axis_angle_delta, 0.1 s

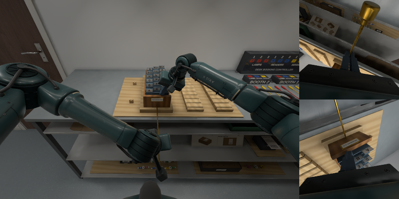R 637 -61 127, 31 35 -88, 0 93 37, 0. L 395 -32 61, 55 -23 -80, 1 96 -27, 4. Base. Head 0 39. Camera 112 0 505, 78 0 -63, 0 -100 0

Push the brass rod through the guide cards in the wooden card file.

right position: 0.0 0.0 -1.0; rotation: -0.40 0.92 0.00 0.8
left position: 3.3 -0.1 0.3; rotation: 0.71 0.00 0.71 0.7; gripper: 0.0
base: 0.0 0.0 0.0
head: -0.2 0.0
